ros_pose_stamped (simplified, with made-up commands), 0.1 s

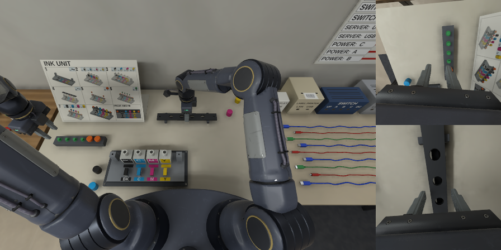R 557 5 842, 0 0 -100, 100 0 0, 56. L 378 527 974, 0 0 -100, 99 -17 0, 32. Base. Head 0 57. Camera 43 2 1544, 54 0 -84, 0 -100 0
right_pose: {position: {x: 0.5569, y: 0.0051, z: 0.8419}, orientation: {x: 0.708, y: 0.706, z: -0.001, w: 0.002}}
right_gripper: {position: 0.0560}
left_pose: {position: {x: 0.3776, y: 0.5270, z: 0.9736}, orientation: {x: 0.765, y: 0.645, z: 0.001, w: 0.001}}
left_gripper: {position: 0.0316}
base: {forward: 0.0000, left: 0.0000, turn_left: 0.000}
head: {pan: -0.002, tilt: 0.999}

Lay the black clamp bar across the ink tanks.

right_pose: {position: {x: 0.5569, y: 0.0050, z: 0.8293}, orientation: {x: 0.709, y: 0.706, z: -0.001, w: 0.002}}
left_pose: {position: {x: 0.3777, y: 0.5271, z: 0.9735}, orientation: {x: 0.765, y: 0.645, z: 0.001, w: 0.001}}
